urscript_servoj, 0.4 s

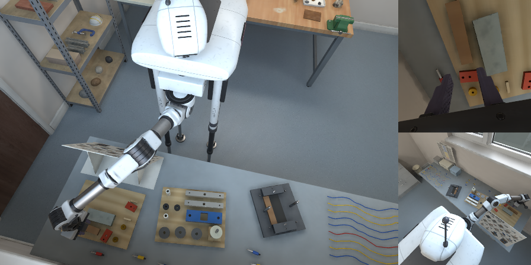R joints 8 115 140 54 38 71 54, 851 -283 140, 1 0 -100, -100 10 -1, 38. Torso joints 667. Base. Camera 890 210 1284, -48 -8 -87, -22 97 3
servoj([0.1386, 2.0017, 2.4469, 0.9468, 0.6674, 1.2384, 0.9488])
rq_move(167)
set_torso([0.667])
set_base([0.000, 0.000, 0.0000])

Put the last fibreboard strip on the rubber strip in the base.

servoj([0.1075, 1.9462, 2.3791, 0.9628, 0.7589, 1.2173, 0.9130])
rq_move(158)
set_base([0.000, 0.000, -0.0002])
